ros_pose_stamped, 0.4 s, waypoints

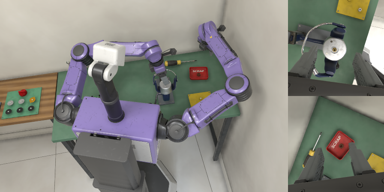R 599 -342 227, 35 -7 -93, -58 -80 -16, 50. L 388 -141 228, 9 -24 -97, -93 -36 1, 71. Base. Camera -450 -303 1281, 55 19 -82, 19 -98 -9
right_pose: {position: {x: 0.5990, y: -0.3417, z: 0.2268}, orientation: {x: -0.930, y: 0.318, z: -0.181, w: 0.026}}
right_gripper: {position: 0.0505}
left_pose: {position: {x: 0.3885, y: -0.1409, z: 0.2283}, orientation: {x: 0.819, y: -0.560, z: 0.103, w: 0.075}}
left_gripper: {position: 0.0710}
base: {forward: 0.0000, left: 0.0000, turn_left: 0.000}

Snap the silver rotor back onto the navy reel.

right_pose: {position: {x: 0.5991, y: -0.3416, z: 0.2268}, orientation: {x: -0.930, y: 0.318, z: -0.181, w: 0.026}}
left_pose: {position: {x: 0.3536, y: -0.0965, z: 0.2926}, orientation: {x: 0.817, y: -0.558, z: 0.134, w: 0.060}}
base: {forward: -0.0001, left: 0.0000, turn_left: 0.000}
